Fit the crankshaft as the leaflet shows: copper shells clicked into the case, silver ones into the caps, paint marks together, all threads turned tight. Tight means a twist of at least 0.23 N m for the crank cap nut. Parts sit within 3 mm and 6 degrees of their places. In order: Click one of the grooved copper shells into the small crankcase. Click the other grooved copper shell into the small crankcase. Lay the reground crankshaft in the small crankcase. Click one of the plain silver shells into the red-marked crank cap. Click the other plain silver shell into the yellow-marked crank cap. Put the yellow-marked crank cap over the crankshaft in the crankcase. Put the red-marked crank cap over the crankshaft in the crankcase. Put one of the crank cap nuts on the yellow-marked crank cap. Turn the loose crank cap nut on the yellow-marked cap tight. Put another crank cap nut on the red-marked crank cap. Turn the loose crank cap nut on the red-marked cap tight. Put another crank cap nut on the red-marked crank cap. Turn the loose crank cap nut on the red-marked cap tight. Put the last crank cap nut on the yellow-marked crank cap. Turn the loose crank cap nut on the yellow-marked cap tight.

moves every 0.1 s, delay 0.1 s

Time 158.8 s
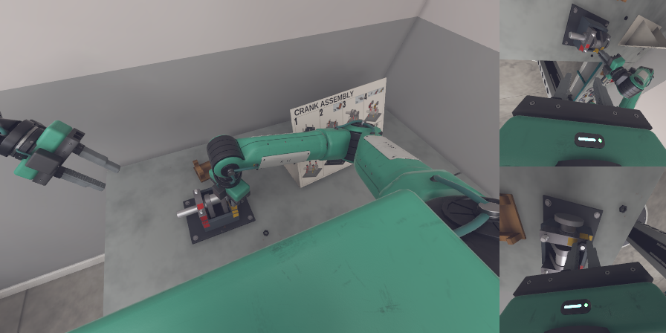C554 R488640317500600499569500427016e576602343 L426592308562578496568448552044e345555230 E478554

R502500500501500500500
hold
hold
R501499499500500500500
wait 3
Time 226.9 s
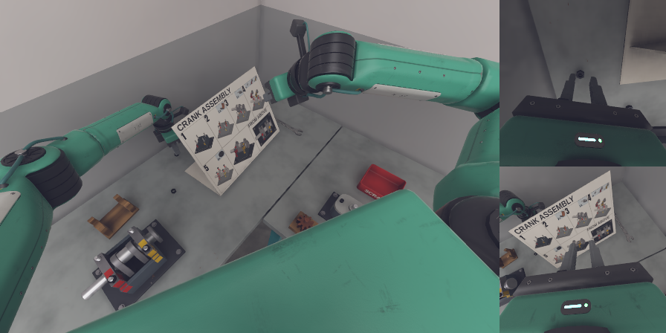C554 R514582366463572559585500553025e627555329 L425660386500600500558500419028e403578299 E478554

L497508499500491500500
L496512499500489499500
L497512499501490499500
L497512498
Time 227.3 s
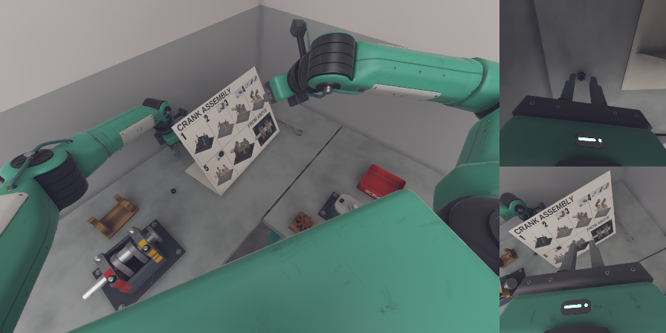C554 R514582366463572559585500553025e627555329 L424664386501600500567499426028e405580299 E478554

L498509498
L499506498
L500504498
L500503498500500500500
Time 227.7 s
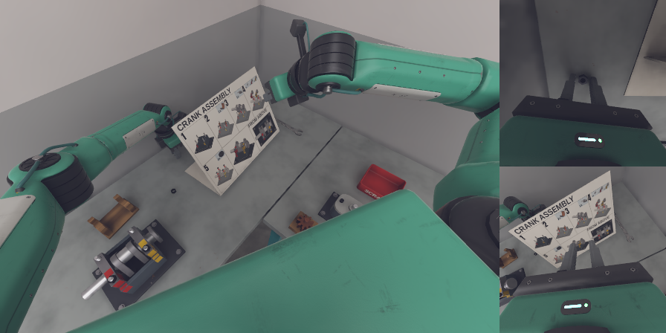C554 R514582366463572559585500553025e627555329 L423668386501600500569500428028e407582299 E478554

hold
hold
L500501498500500500472
L500499498
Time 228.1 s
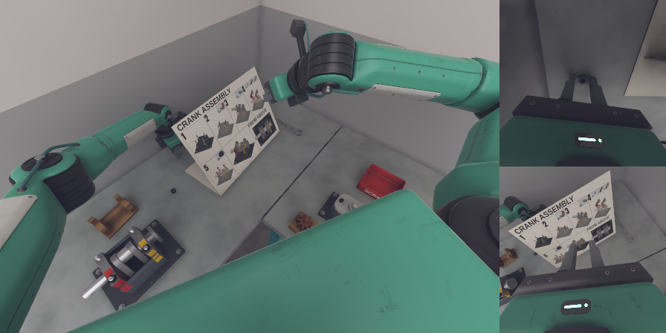C554 R514582366463572559585500553025e627555330 L423668387500600500569500428026e407583299 E478554

hold
hold
hold
L500495497500499500500
L500490495500497500500
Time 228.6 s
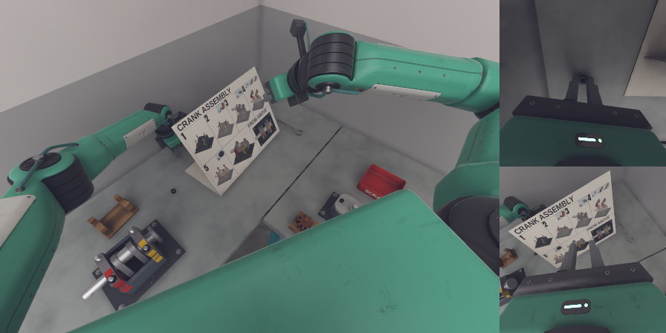C554 R514582366463572559585500553025e627555329 L423667386500600500570500428016e407582299 E478554

L497483486500490500500
L494477472500481500500
L491473456500470499500
L489471445500462499500
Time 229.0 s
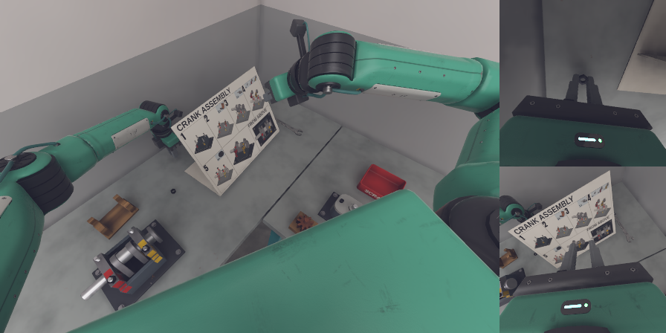C554 R514582366463572559585500553025e627555329 L422662381500600500579500439016e396578295 E478554

L488472438500456499500
L488472438499455500500
L488473437499455500500
L488473437499455500500
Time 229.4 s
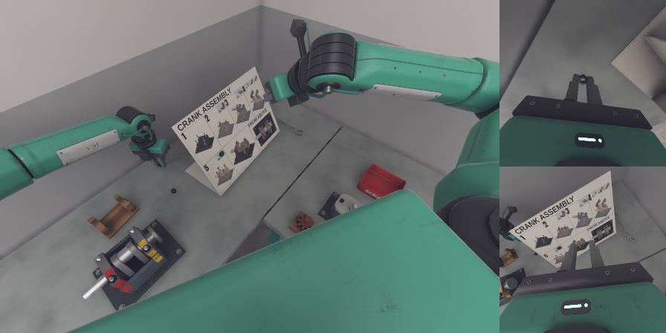C554 R514582366463572559585500553025e627555329 L418651358500600501600500493016e372571279 E478554

L488475436499455499500e464486456
L488475436499455499500
L488475436499455499500
L488476435499455500500
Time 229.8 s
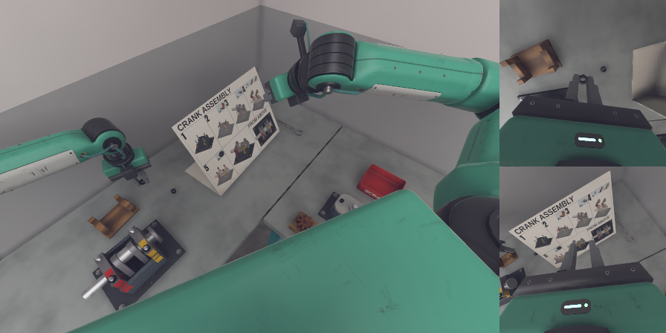C554 R514582366463572559585500553025e627555329 L414640332500600501584499553016e357565260 E478554

L488477435499455500500
L487479434499454500500e480490445
L487482435499455499500e484490443
L488485435499455499500
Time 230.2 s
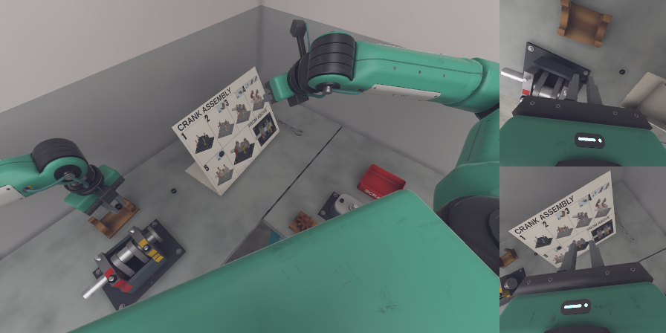C554 R514582366463572559585500553025e627556329 L409631306500600501536499593016e346561238 E478554

L490492441499460500500
L492498452499467500500
L494502469499479500500
L497504483499488500500
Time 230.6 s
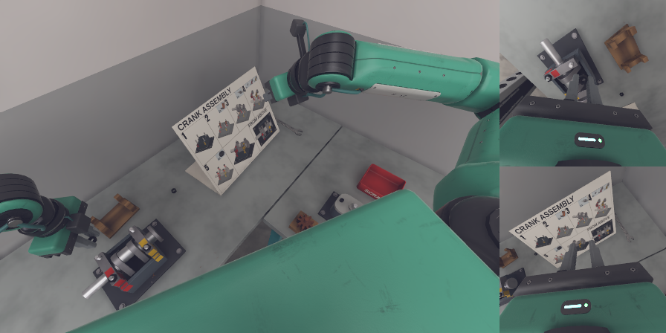C554 R514582367463572559585500553025e627556330 L405627283500600501480499598016e342559215 E478554

hold
L500501498
hold
hold
